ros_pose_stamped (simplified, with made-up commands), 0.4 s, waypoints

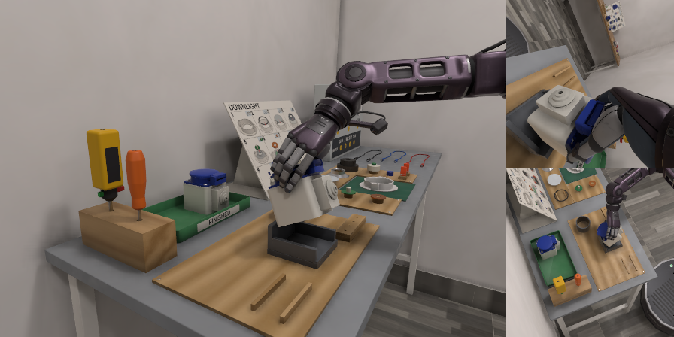R 349 -414 135, 40 -12 -91, 28 96 -1, 75, tips 13 -7 104, 18 83 106, 4 78 105, -10 76 102, -24 78 90. Base. Camera 268 138 283, 28 -93 -23, -96 -29 0
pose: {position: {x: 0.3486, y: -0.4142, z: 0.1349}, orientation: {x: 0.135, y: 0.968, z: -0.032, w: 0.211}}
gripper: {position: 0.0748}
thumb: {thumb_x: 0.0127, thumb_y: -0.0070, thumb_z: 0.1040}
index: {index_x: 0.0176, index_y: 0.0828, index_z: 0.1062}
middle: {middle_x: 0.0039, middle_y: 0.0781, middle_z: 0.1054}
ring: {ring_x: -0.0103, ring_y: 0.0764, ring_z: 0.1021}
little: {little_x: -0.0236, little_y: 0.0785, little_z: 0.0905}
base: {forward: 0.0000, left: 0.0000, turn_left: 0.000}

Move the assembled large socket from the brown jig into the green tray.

pose: {position: {x: 0.3688, y: -0.4145, z: 0.1347}, orientation: {x: 0.162, y: 0.962, z: -0.041, w: 0.214}}
gripper: {position: 0.0569}
thumb: {thumb_x: 0.0139, thumb_y: 0.0268, thumb_z: 0.1059}
index: {index_x: 0.0175, index_y: 0.0665, index_z: 0.1077}
middle: {middle_x: 0.0036, middle_y: 0.0678, middle_z: 0.1043}
ring: {ring_x: -0.0103, ring_y: 0.0714, ring_z: 0.1021}
little: {little_x: -0.0236, little_y: 0.0767, little_z: 0.0916}
base: {forward: -0.0001, left: 0.0000, turn_left: 0.000}
